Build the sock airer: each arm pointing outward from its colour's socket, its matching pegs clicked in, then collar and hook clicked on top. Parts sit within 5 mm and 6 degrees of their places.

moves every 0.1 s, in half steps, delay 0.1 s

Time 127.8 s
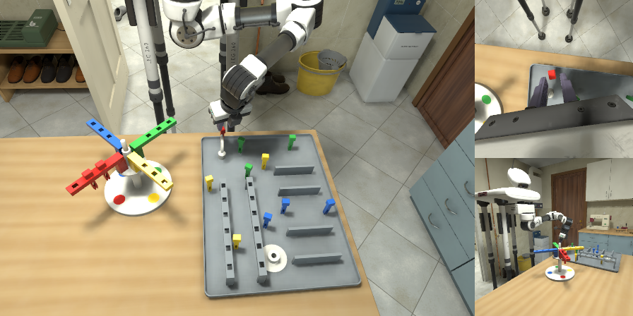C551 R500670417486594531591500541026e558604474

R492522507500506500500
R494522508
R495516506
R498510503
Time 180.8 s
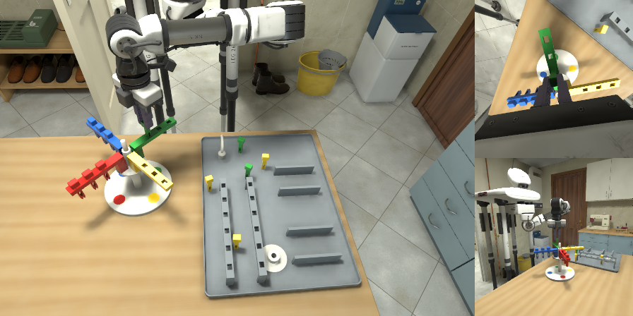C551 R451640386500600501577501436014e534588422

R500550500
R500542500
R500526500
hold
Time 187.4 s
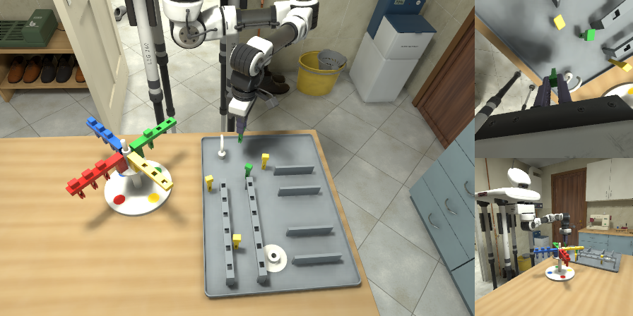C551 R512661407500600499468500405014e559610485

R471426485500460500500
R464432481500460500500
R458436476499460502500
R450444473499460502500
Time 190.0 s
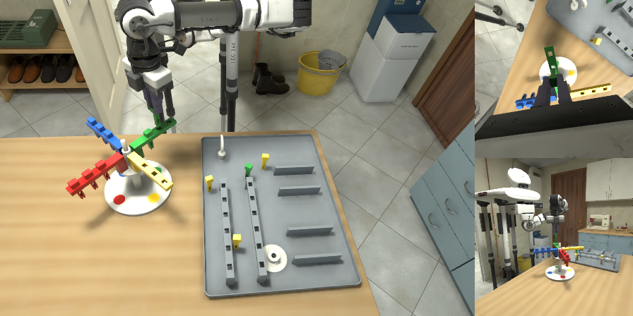C551 R457633392500600500577500436014e538584431

R499518502
R500520500
hold
R500504500
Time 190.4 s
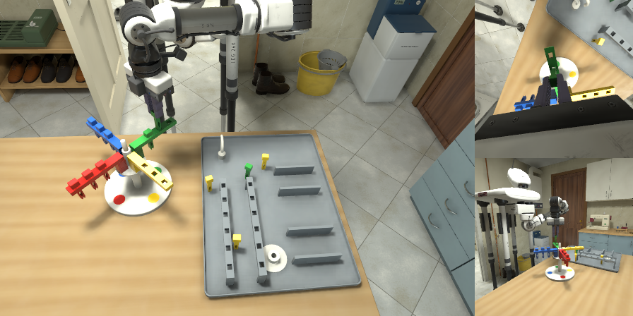C551 R457637393500600501577501436014e539586430

hold
hold
R500520500
R500540500
R500554497
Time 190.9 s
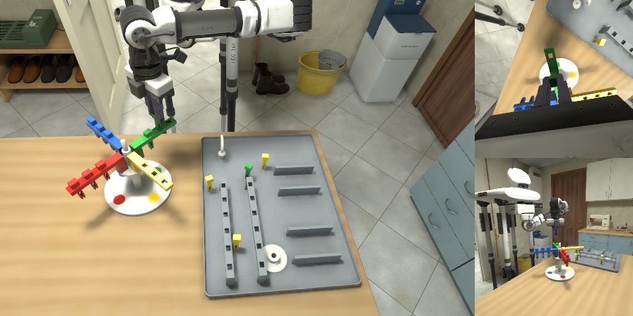C551 R457639393500600501577501436014e539586430

R500552497
R498548499
R498540499
R500526500
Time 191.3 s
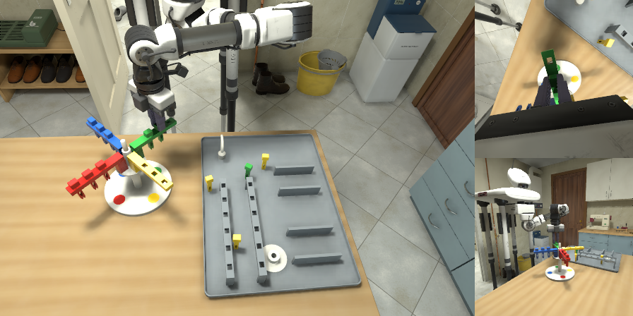C551 R457649393500600501577501436014e540590429

hold
hold
R500510497
R498504499503502500512
R498502499
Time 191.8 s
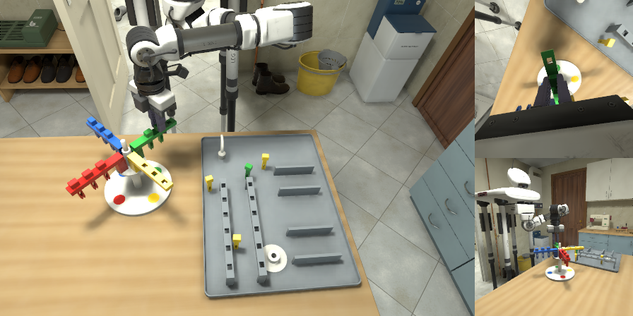C551 R457649393499600500577501436014e540591429

hold
hold
hold
hold
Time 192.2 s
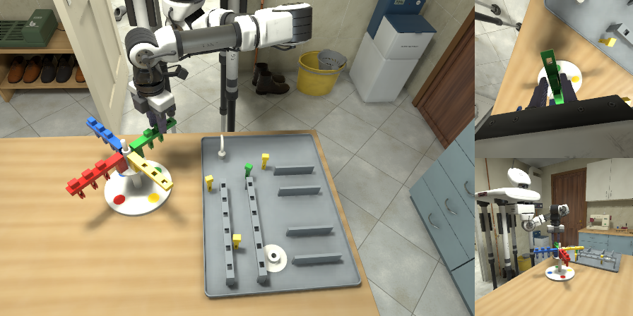C551 R457649392499600501576501435026e540591428

hold
R501488498
R503474500
R511454499500502500500
R524444496500508500500
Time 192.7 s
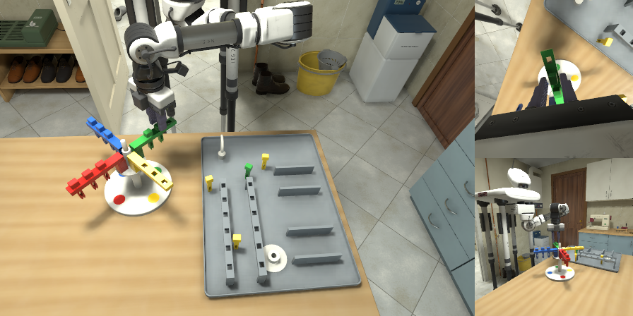C551 R457645392499600501576501435026e540590429

R545452492500520500500
R564472490500532497500
R570492489500538497500
R568502488500538500500
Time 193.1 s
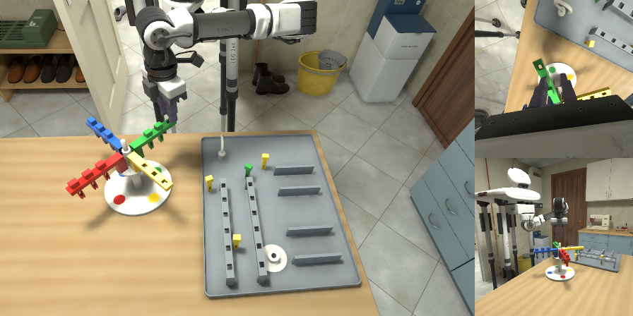C551 R467637391500600501564501423026e544590435

R567508490500538500500e530536537
R567512490498540499500e525512548
R566514491500540497500e521508545
R564514490500540497500e518502545
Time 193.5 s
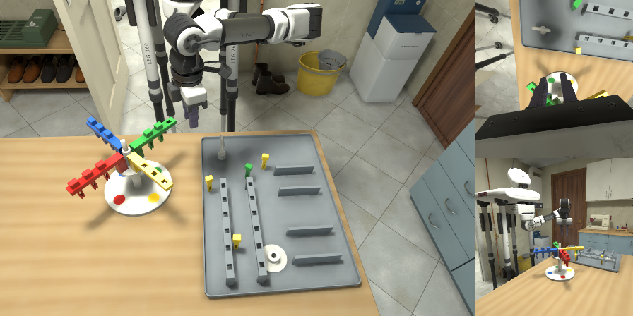C551 R481639388500600500540500408026e550597443

R566516488500538500500e515500545
R566518488500538500500
R564520490500540500500e514518534
R562522490498540499500e510504536
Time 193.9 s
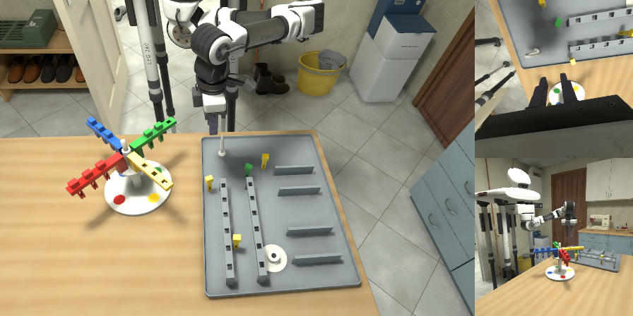C551 R494642386500600500514500401026e553598452

R562526490498540499500e508502535
R560530492500538497500e510522523
R556536491500538500500e512538520
R553540491500540500500
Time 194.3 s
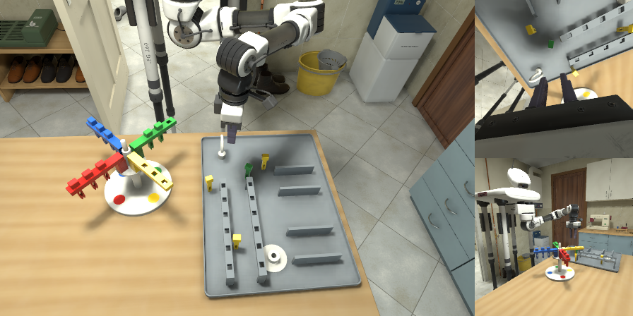C551 R507648384500600500486500401026e556601458

R547546492500540500500
R541554494498538499500
R531566494498532499500
R524572496501524498500
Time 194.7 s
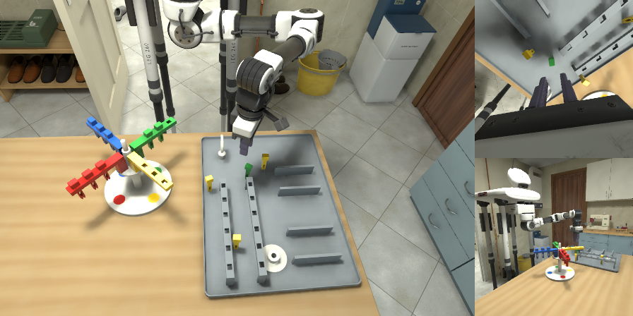C551 R516658383500600500459500409026e558610462

R512558497501514498500
R504538498
R500520500
R500510500
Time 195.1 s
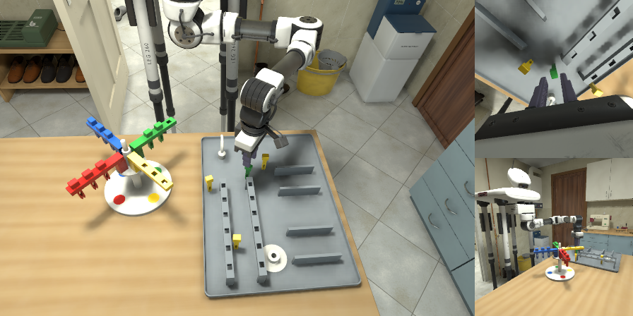C551 R518669382500600500451500413026e559616463

hold
hold
R500500500
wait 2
R500512500499500502500
R500526500499498502500
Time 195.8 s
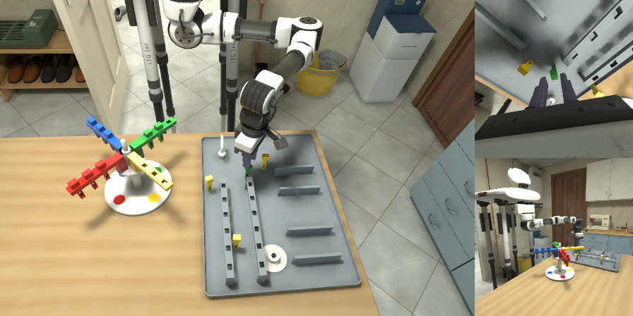C551 R519670382500600500451500413026e559617463

R501532498
R500528497
R498516499
hold
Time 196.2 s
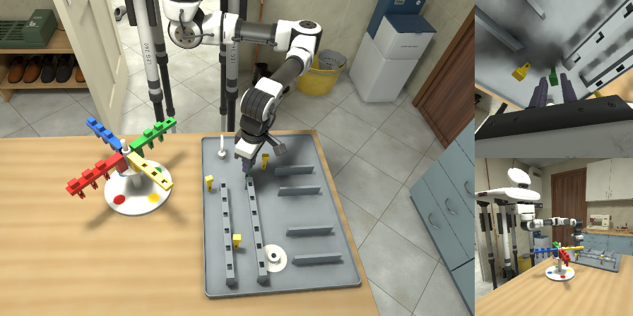C551 R518676382499600500452500412026e559620463

hold
R500500500500500500474
hold
hold
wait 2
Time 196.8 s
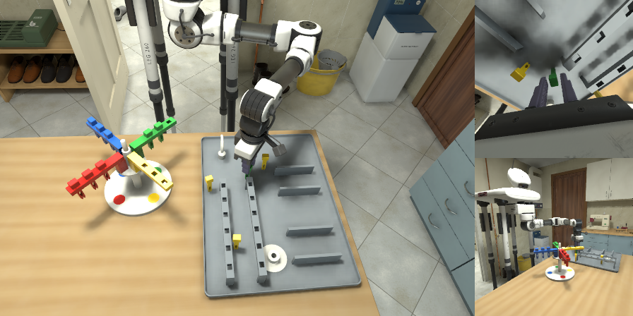C551 R518676382500600500452500412022e559620463

hold
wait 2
R500490500
R500474500
R499448502500494500500
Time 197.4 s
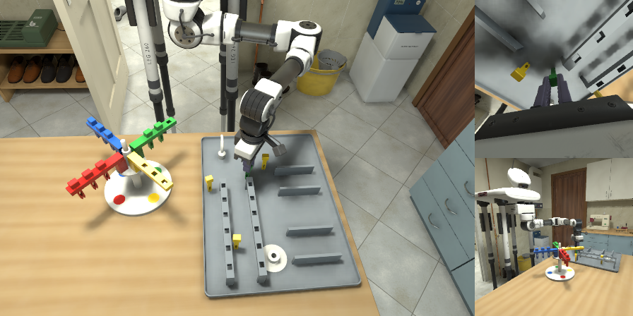C551 R518676382499600500452500412014e559620463

R496428502500486500500
R492420504500476500500
R486422504500468500500
R482426506502462501500
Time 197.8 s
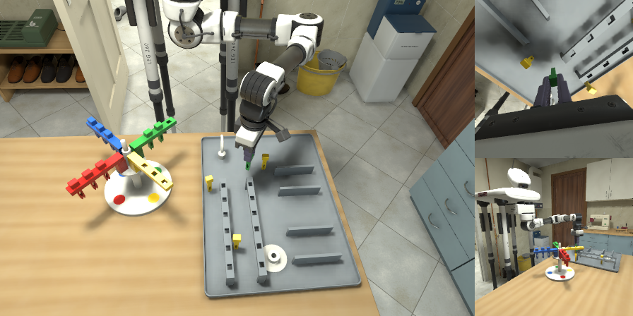C551 R518662382500600500461499408014e558612463

R477430507502462501500
R470436509500462500500
R463440511500462500500
R458444515500460503500
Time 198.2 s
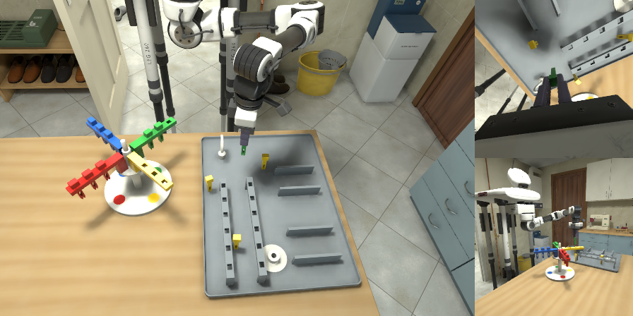C551 R513648384500600500487500401014e557603462

R452450515500460503500
R446458516499462502500
R441464517500462500500
R437472518502462501500
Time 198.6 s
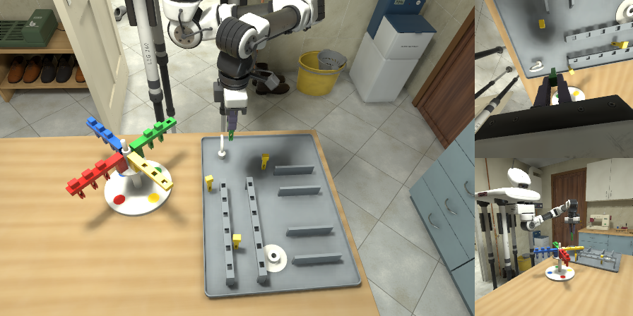C551 R503637387499600499515499401014e554594461

R433478520500462503500
R433482520500462503500
R433484520499460502500e484478475
R433486520500460500500e487492464
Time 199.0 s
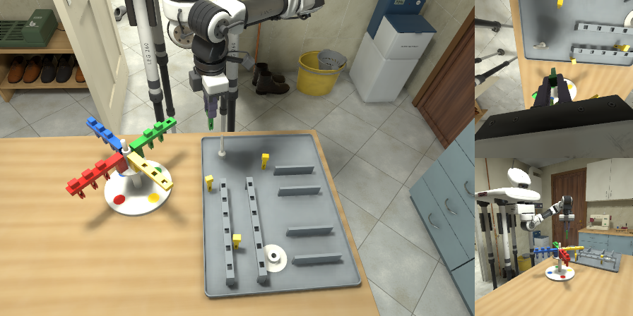C551 R490632391499600499541500409014e550585458

R433486520502462501500e488500457
R430486521500462503500e484494456
R428490522499462502500e482496452
R428500522500470500500e480498448
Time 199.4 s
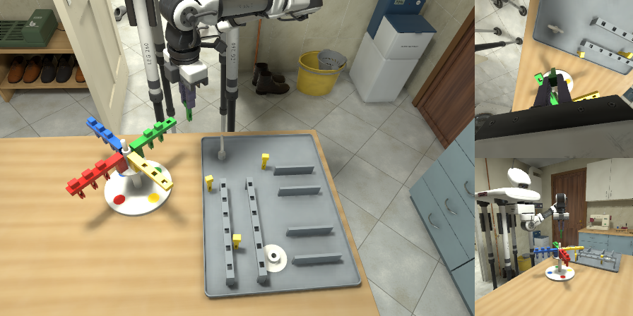C551 R476629395499600499565500424014e547583450

R435510520502480501500e481508447
R458520510500488503500e491522457
R483524505e501530473
R497518500e503522487
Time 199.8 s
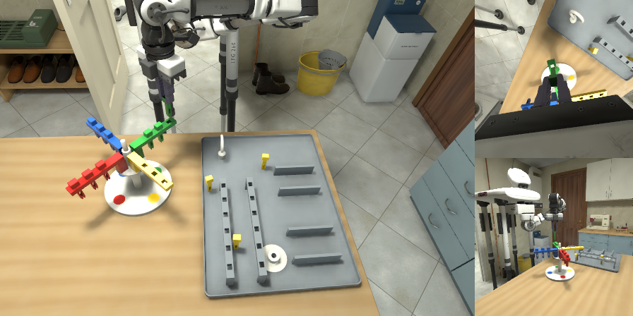C551 R464630399499600499576500435014e544584440

R500510500e501510496
hold
hold
hold
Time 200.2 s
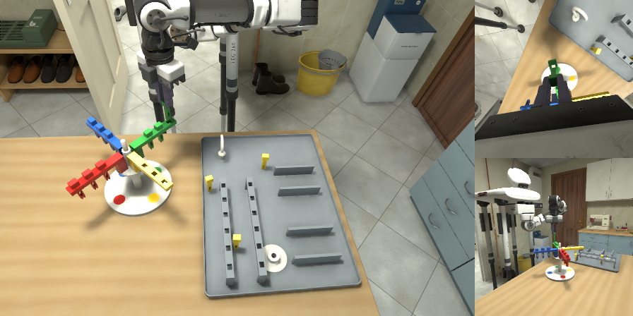C551 R463633399499600499577500436014e544587438

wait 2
R500504500501500498500
R500510500
R498516499501500498500
R500520500
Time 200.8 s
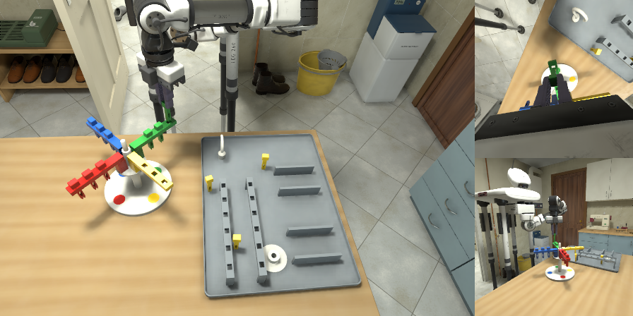C551 R463634399499600500577500436014e544587438

R500514500
hold
hold
R500520500
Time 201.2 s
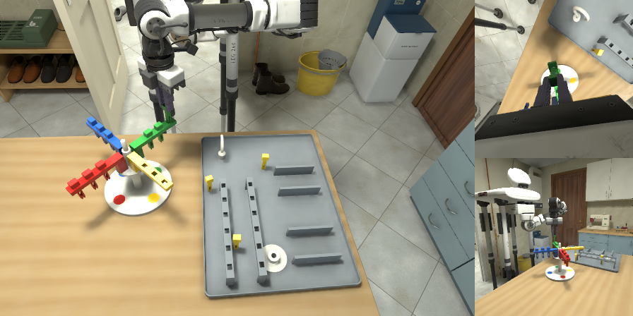C551 R463637399500600500577500436014e544588437

R498540499
R498552499
R498552499
R500548497
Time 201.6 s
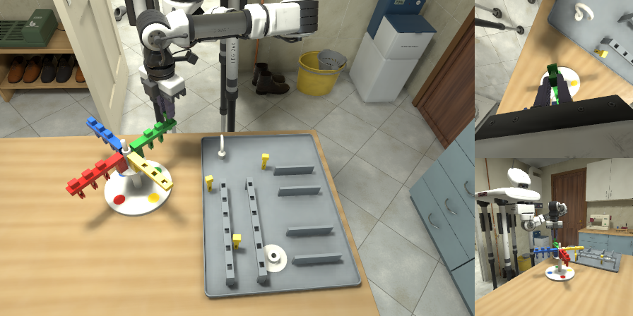C551 R463643399500600500577500436014e545590437

R500548497
R498526499
R498516499
hold
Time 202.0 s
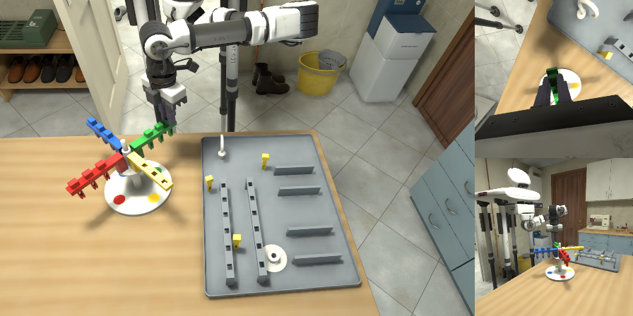C551 R463649399499600499577500436014e545593436

hold
R500508497
R500502497501500498512
hold
hold
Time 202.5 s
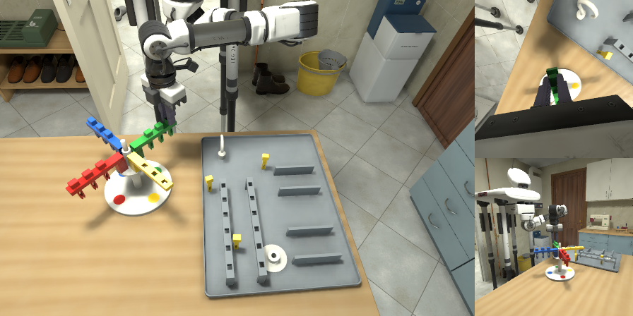C551 R463649399500600500577500436014e545592436

R500504500
hold
hold
hold
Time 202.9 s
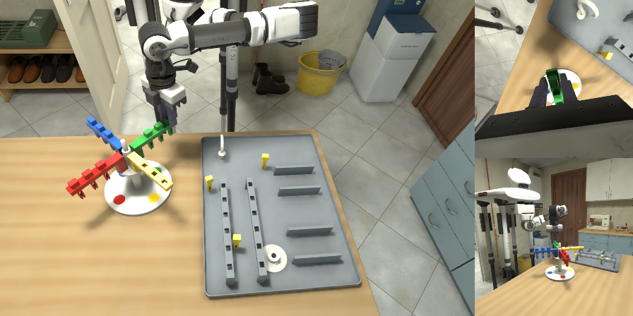C551 R462649399500600500577500436026e545593436

hold
hold
R500488500
R501474498
R514462498500502500500
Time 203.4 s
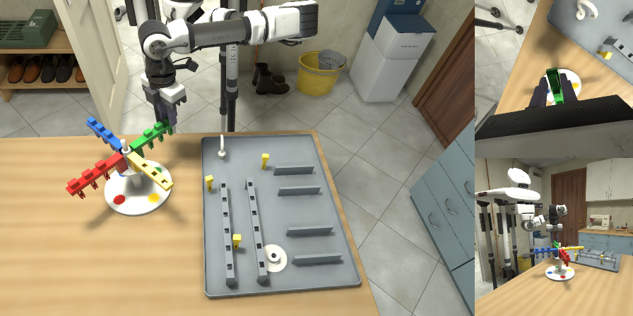C551 R463648399500600500577500436026e545592436

R530458498500506500500
R561468495500516500500
R589486492500526500500
R607502488500532500500
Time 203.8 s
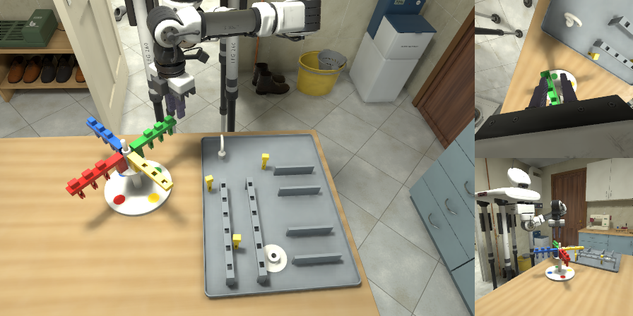C551 R471640398500600499571500430026e548592442

R610510491501536498500e533530580
R608514489501540498500e523502587
R608516489500540497500e517496585
R608518489500540497500e516522567
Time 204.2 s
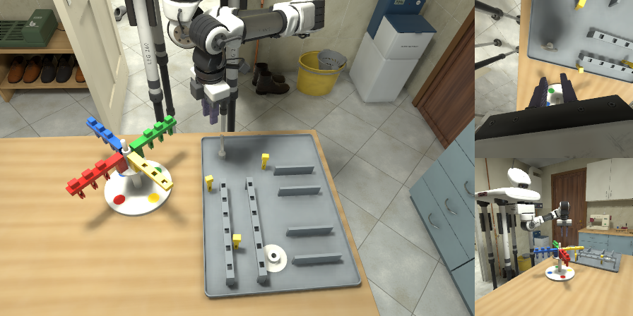C551 R494642396499600500551500414026e555599458

R606522490501540498500e513518561
R604530488500540500500e506510556
R601538489498540499500
R592554491500540497500
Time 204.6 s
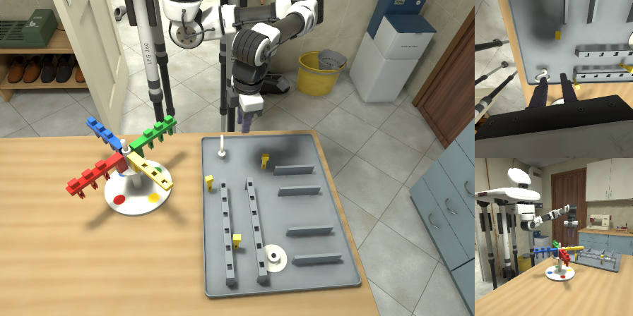C551 R515648394499600500525500403026e558602471

R580568492500538497500
R559578493501530498500
R537576496500520500500
R515560497498510499500
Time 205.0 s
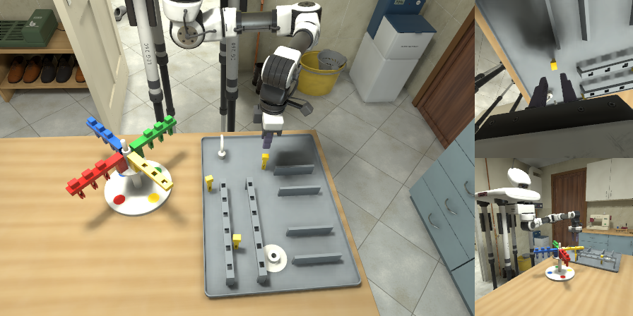C551 R530662392499600500501500400026e559612477

R504540498
R500520500
R500510500
hold
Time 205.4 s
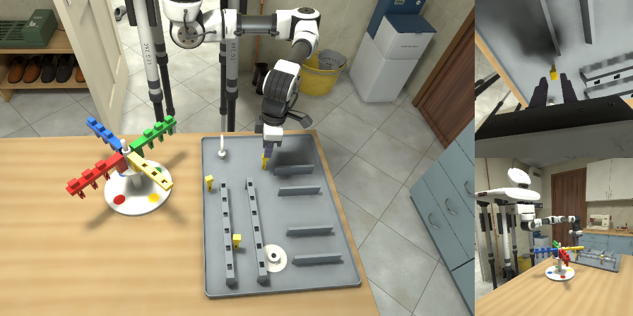C551 R532669392500600500498500400026e560617478

hold
hold
R499506502
R497514500502502501500
R497524500
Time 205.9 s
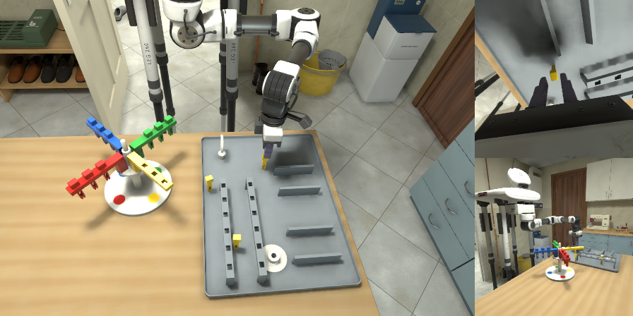C551 R531671392500600500498500400026e560617478

R498528499500502500500
R500526500500502500500
R500518500
hold
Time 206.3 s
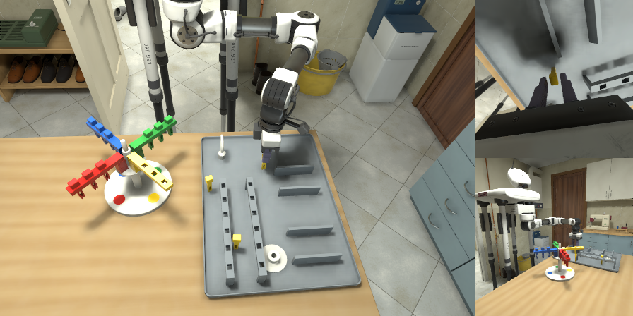C551 R531676392500600500497500400026e560619478

hold
hold
R500500500500500500474
hold
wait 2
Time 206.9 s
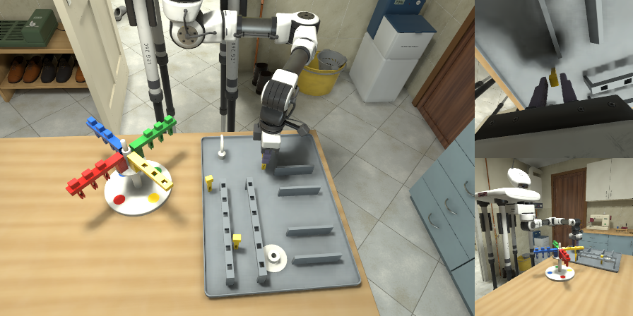C551 R531676392500600500497500400019e560620478

hold
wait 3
R500488500
R500472500
R494444498500502500500
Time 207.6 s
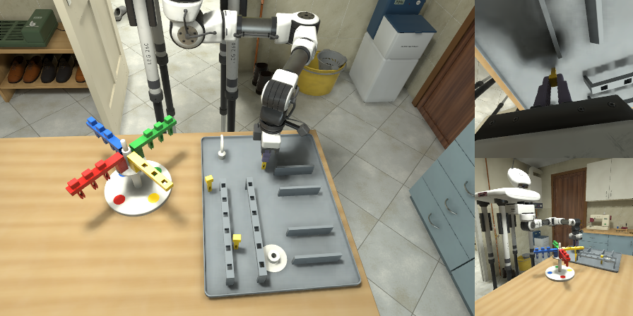C551 R531676392499600500497500400014e560620478

R485422496500506500500
R467408487500514500500
R449406480502520501500
R430414472502524501500
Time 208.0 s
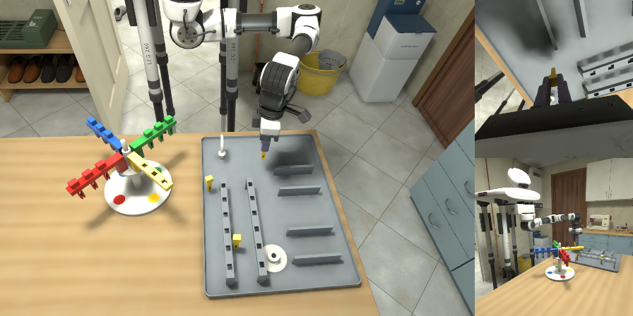C551 R528661391500600500492500400014e559612475

R418426468500524500500e484442433
R409438463500526500500e477430430
R403446461502526501500e473442422
R400456458500526503500e469460414
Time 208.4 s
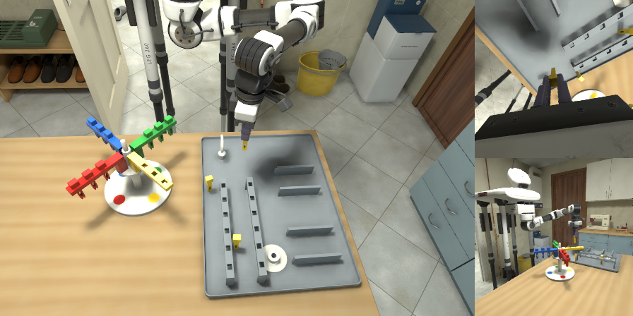C551 R512645384500600501475501403014e556600462

R398464457500524503500
R396468458499524502500
R396468458500526500500
R396470458500526500500
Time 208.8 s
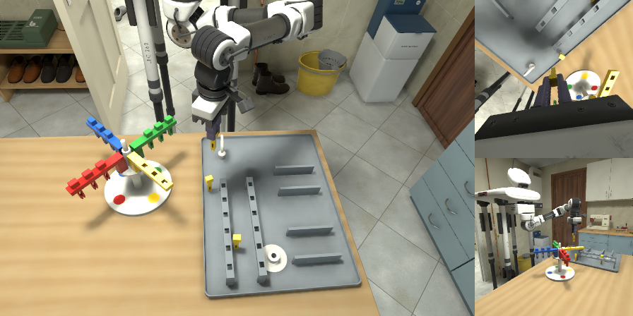C551 R491637376499600501458501409014e549592444

R396470458500526503500
R396472458500524503500e436496410
R397474459499522502500e431500414
R408488462500516500500
